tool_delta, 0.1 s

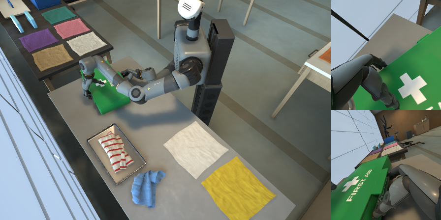R -277 1051 1057, -77 54 -35, -41 0 91, 96, tips 18 -12 122, 29 103 124, 6 105 125, -18 105 121. L -430 1014 933, 40 88 25, 76 -47 45, 96, tips 17 13 122, 28 -97 125, 6 -106 124, -18 -107 121. Base. Camera 1106, 2 80 60, 100 -3 0

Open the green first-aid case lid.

R507500499498501495500t501502501i500501500m500501500r500500500 L499499498496500501500t500500500i500504501m500500500r500500500 B500500500
